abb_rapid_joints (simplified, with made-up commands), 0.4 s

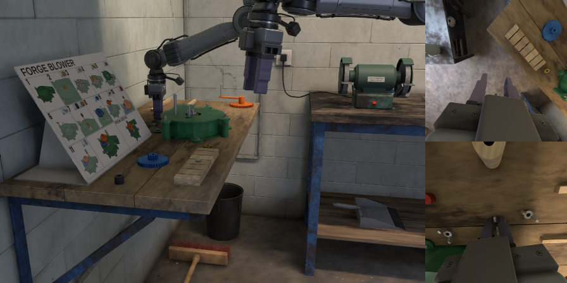R joints 1 -1 33 73 5 -73 -17, 355 -442 865, 1 0 -100, -36 -93 0, 17. L joints -34 7 -7 134 11 -93 4, 260 243 1072, 12 1 -99, 9 -100 0, 39. Torso joints 701. Base. Camera 621 1071 1217, -29 -91 -29, -95 30 0
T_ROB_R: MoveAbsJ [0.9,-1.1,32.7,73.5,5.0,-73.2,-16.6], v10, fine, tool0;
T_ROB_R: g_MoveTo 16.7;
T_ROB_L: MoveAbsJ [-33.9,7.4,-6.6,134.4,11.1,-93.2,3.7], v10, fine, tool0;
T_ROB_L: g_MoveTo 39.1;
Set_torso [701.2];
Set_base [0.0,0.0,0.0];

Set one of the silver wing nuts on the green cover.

T_ROB_R: MoveAbsJ [-0.8,-1.8,32.0,79.4,5.1,-77.3,-16.7], v60, fine, tool0;
T_ROB_R: g_MoveTo 0.0;
Set_base [0.0,0.1,0.0];
